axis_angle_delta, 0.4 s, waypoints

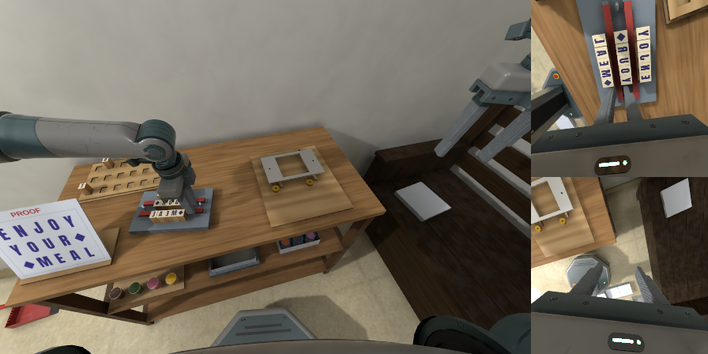R 423 -450 298, 0 0 -100, -24 -97 0, 76. L 481 203 56, 0 0 -100, 100 0 0, 20. Base. Camera 132 -6 588, 65 -4 -76, -6 -100 0

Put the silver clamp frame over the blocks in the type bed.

right position: 7.7 5.3 -6.0; rotation: -0.01 -0.01 1.00 7.4; gripper: 5.5
left position: 2.1 -2.8 3.9; rotation: 0.00 0.00 1.00 15.2; gripper: 1.7
